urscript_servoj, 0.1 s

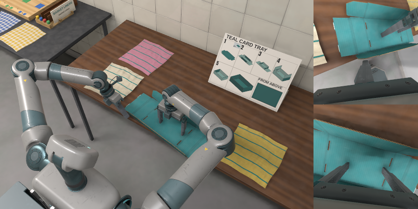R joints 101 15 -102 90 -80 81 -107, 619 -11 15, 1 0 -100, -1 -100 0, 128. L joints 119 58 -122 122 109 -52 45, 525 215 48, 11 -43 -90, -19 -90 40, 0. Torso joints 509. Base. Camera -120 -497 1257, 51 39 -77, 58 -81 -4
servoj([1.7642, 0.2680, -1.7739, 1.5704, -1.3920, 1.4176, -1.8605]) # right
rq_move(1) # right
servoj([2.0845, 1.0131, -2.1231, 2.1324, 1.9004, -0.9124, 0.7898]) # left
rq_move(255) # left
set_torso([0.509])
set_base([0.000, 0.000, 0.0000])

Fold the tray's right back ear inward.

servoj([1.7549, 0.2621, -1.7832, 1.5692, -1.3968, 1.4169, -1.8654]) # right
rq_move(0) # right
servoj([2.0550, 0.9552, -2.1118, 2.0053, 1.9648, -0.9234, 0.6985]) # left
rq_move(254) # left
set_torso([0.508])
set_base([0.000, 0.000, 0.0004])
